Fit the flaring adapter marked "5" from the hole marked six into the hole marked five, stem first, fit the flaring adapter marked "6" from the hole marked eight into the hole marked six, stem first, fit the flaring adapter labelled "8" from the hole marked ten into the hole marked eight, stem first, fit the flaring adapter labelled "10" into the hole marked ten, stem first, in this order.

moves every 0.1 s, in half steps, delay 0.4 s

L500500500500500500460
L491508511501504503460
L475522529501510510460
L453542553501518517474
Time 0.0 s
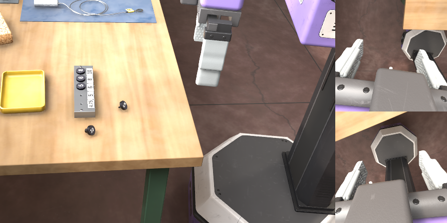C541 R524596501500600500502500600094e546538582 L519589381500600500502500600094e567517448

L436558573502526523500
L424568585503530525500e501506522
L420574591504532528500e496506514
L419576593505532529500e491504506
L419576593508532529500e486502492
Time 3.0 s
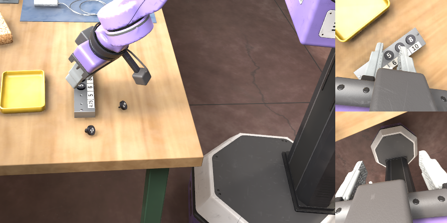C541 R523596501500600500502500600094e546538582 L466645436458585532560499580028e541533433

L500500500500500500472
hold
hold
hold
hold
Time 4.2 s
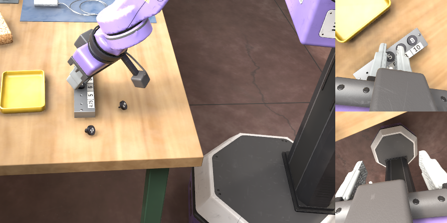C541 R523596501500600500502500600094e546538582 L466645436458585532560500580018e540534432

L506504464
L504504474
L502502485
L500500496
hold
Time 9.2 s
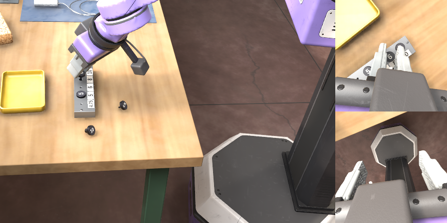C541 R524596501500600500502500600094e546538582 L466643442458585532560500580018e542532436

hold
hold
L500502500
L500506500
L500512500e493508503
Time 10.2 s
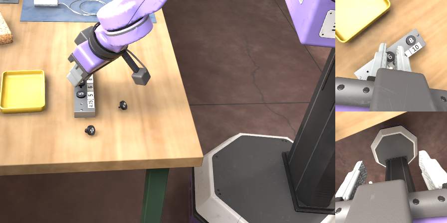C541 R524596501500600500502500600094e546538582 L466644436458585532560500580018e541533432

hold
L500500500500500500510
hold
L500500500
hold
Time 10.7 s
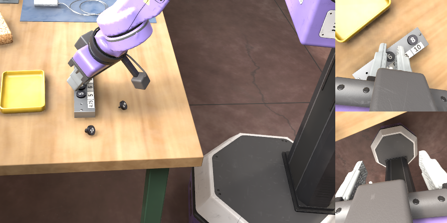C541 R524596501500600500502500600094e546538582 L466646436457585532560500580018e540534432

hold
L500492500
L500484504
L498480522
L495482542
L491492560
L489500564
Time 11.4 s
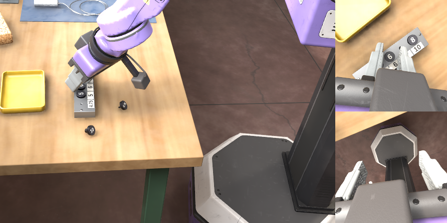C541 R523596501500600500502500600094e546538582 L466646436458585532560500580028e540534432

L491508553e494508532
L495514535
L498516518
L500514507
hold
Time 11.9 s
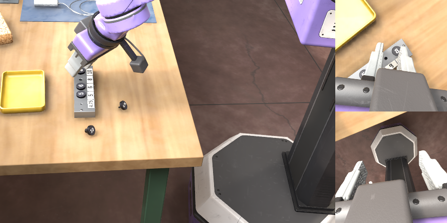C541 R524596501500600500502500600094e546538582 L465644446458585532560500580028e541533437

hold
hold
L500500500500500500472
hold
hold
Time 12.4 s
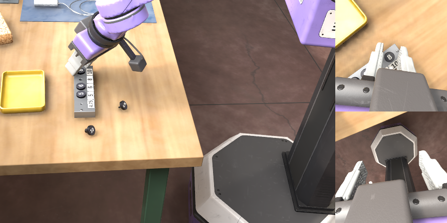C541 R524596501500600500502500600094e546538582 L464646449458585532560500580028e540535439

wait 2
L500494500
L500488500
L501482498
L501478498
L502480489
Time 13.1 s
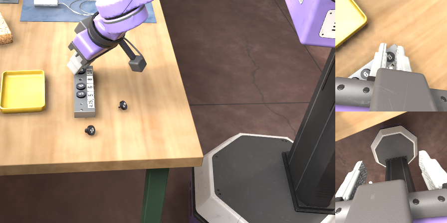C541 R524596501500600500502500600094e546538582 L464646449458585532560500580018e540535439

L504486479
L505496465
L504504463
L504506472
hold
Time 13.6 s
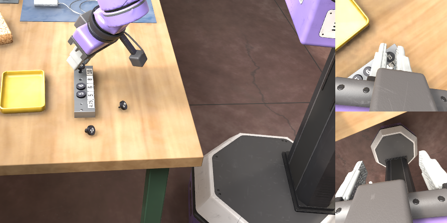C541 R524596501500600500502500600094e546538582 L464643448457585532560500580018e542533440

hold
hold
L502502501
L500506500
L500512500
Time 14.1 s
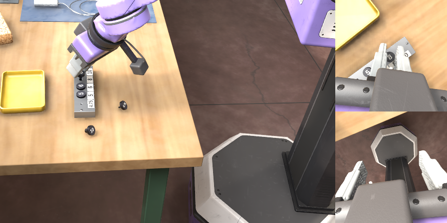C541 R524596501500600500502500600094e546538582 L465643443458585532560499580018e542532436

L500514500e492508502
L502516501
L500514500
hold
hold
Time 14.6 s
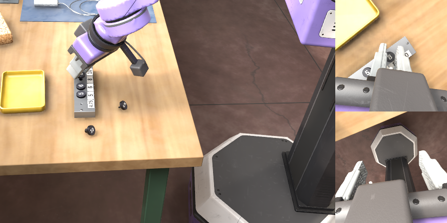C541 R524596501500600500502500600094e546538582 L465644443458585532560500580018e541533436

hold
L502500501500500500510
hold
hold
hold
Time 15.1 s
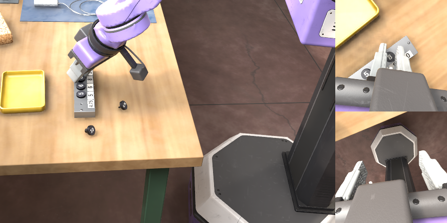C541 R524596501500600500502500600094e546538582 L465646443458585532560500580018e540534436

L498498499500502500500
L500484496497514498500
L504468490494528494500
L508462484489550491500
L511466474486568489500
L515476469481582486500e485518502
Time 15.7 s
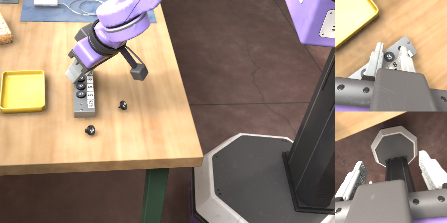C541 R524596501500600500502500600094e546538582 L465646443458585532560500580028e540534436

L517482466478588486500e480524502
L519488465476590490500e481524504
L519490465475590494500e485522502
L521494463475590499500e488518504
L520496461474590500500e492512509
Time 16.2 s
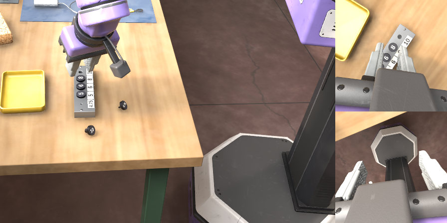C541 R524596501500600500502500600094e546538582 L467640438479590538588500547028e540535436

L518498459475590503500e497506512
L518498459474590507500e502498515
L518500457476590511500e508490514
L519502455477590514500e513484513
L517502454481588516500e517478506
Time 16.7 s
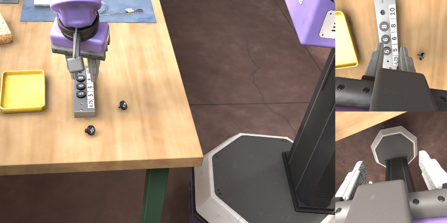C541 R524596501500600500502500600094e546538582 L471638431504597525598500482028e536539437

L517504454482590517500e522474495
L515504453485590521500e528466463
L515508450488590523500e534462427
L515508450492590524500e540464383
L512510451497590524500e550480336
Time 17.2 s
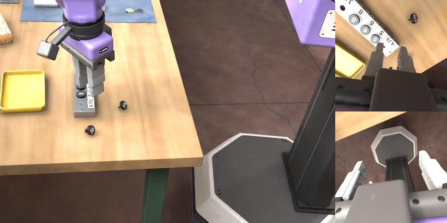C541 R524596501500600500502500600094e546538582 L475638421505600505566500425028e538537440

L510512454499588525500e561508296
L506514457501584524500e572546279
L503516464503572521500e570574301
L500518469504554517500e559586341
L498514480503532511500e540566402
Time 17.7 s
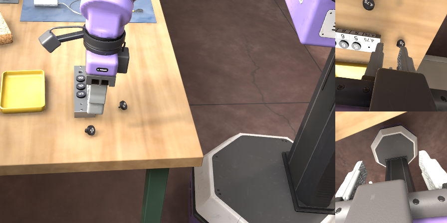C541 R524596501500600500502500600094e546538582 L478640411489599500505500400028e545530422

Le520536453
L499502497499504502500
hold
hold
L504516500e498512492
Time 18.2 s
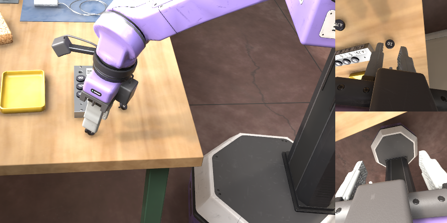C541 R524596501500600500502500600094e546538582 L479643404478597509463501407028e558542384

L508530503e497522486
L507538504e494530482
L505534503e494526487
L501524503e496522488
L502518501e499518490
